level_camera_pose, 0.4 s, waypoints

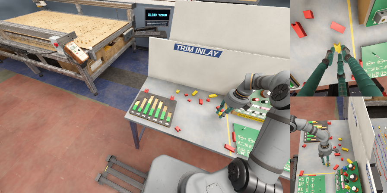R 512 639 382, 2 100 1, 99 -2 14, 27. Base. Camera 681, 0 77 64, 100 0 0
R628660345502600501599498514027 B500500500

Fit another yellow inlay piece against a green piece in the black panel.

R616656346501600501582499557024
